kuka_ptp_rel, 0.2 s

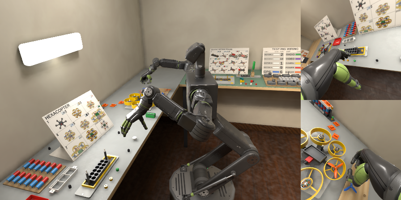R joints 89 93 -76 106 81 -69 24, 429 -486 949, -1 2 -100, 99 -16 -1, 8, tips 18 31 106, 18 64 108, 6 44 74, -10 40 66, -21 39 60. L joints 102 86 -75 122 -105 92 -127, 401 398 1009, 0 -1 -100, -94 -35 0, 96, tips 15 12 123, 21 -106 124, 4 -106 125, -13 -107 122, -28 -104 102. Torso joints 316. Base. Camera 203 1358 1590, 10 -91 -39, -99 -8 -8

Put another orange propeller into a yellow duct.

R: PTP_REL {A1 0.21, A2 -0.44, A3 0.80, A4 -4.76, A5 6.82, A6 0.69, A7 -12.95}
R: GRIP(8.3)
